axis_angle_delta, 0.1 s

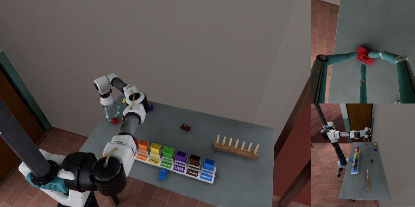R 617 94 40, -1 1 -100, -43 -90 0, 32, tips 0 -22 199, 19 11 199, -19 11 200. Base. Camera -283 -494 1131, 68 21 -70, 21 -97 -8

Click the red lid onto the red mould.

position: 0.0 0.0 -1.4; gripper: 3.2; thumb: 0.0 0.0 0.0; index: 0.0 0.0 -0.1; middle: 0.0 0.0 0.0
base: 0.0 0.0 0.0
